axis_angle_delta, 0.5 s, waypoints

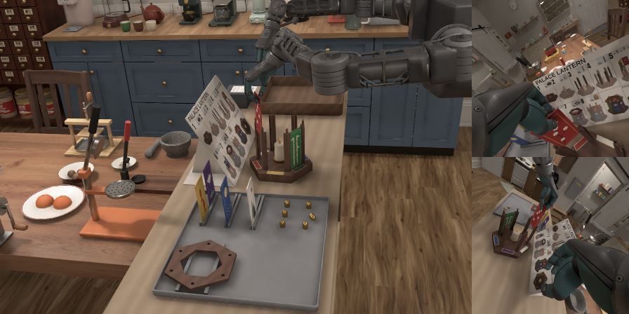R 575 -410 296, 0 0 -100, 50 87 0, 28, tips 15 26 124, 24 68 125, 6 69 125, -10 41 66. L 597 -90 294, 3 -2 -100, -98 -19 -3, 0, tips 15 -39 124, 21 -54 125, 3 -52 125, -13 -49 121. Base. Camera 435 1578 988, 13 -87 -48, -99 -11 -7

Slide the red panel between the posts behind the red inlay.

right position: 0.0 0.0 0.0; gripper: 2.7; thumb: 0.0 0.0 0.0; index: 0.0 0.0 0.0; middle: 0.0 -0.1 -0.1; ring: 0.0 0.0 0.0
left position: 0.0 -0.2 -10.1; rotation: 0.85 -0.52 0.03 0.6; thumb: 0.0 -1.3 -0.5; index: 0.0 0.7 -0.3; middle: 0.0 0.3 -0.1; ring: 0.0 0.2 -0.1
base: 0.0 0.0 0.0
